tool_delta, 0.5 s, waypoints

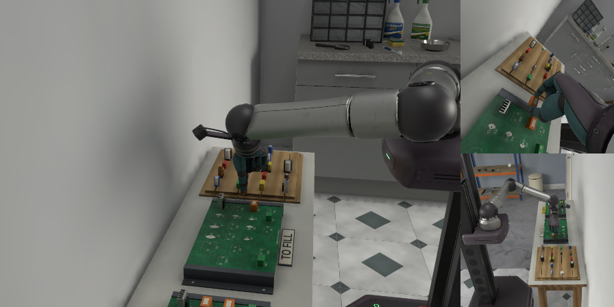R 32 524 1036, 1 100 4, 16 -5 99, 11, tips 15 28 124, 16 64 125, 7 45 63, -10 42 56, -22 42 51. Base. Camera 586, 0 39 92, 100 1 0

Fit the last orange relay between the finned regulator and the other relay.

R512462514500500500489t501514496i502486496m500500500r500500500l500500500
